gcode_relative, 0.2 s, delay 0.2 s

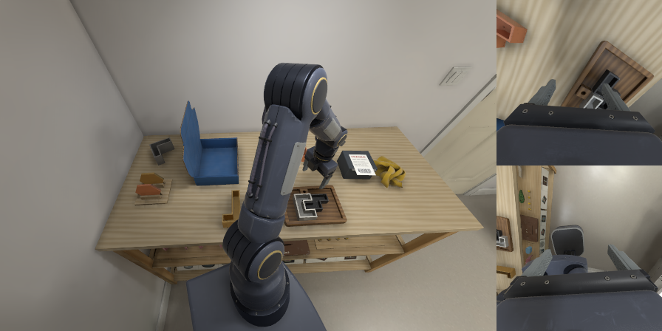R 399 -200 1263, 0 0 -100, 0 -100 0, 110. L 412 412 945, 0 0 -100, 14 -99 0, 91. Base. Head 69 50. Camera 0 73 1569, 23 60 -77, 93 -36 0

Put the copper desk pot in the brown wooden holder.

T1 G91 G1 X0.0 Y0.4 Z0.1
T2 G91 G1 X14.1 Y43.8 Z2.5 A0.3 B-0.1 C13.8 S90.7
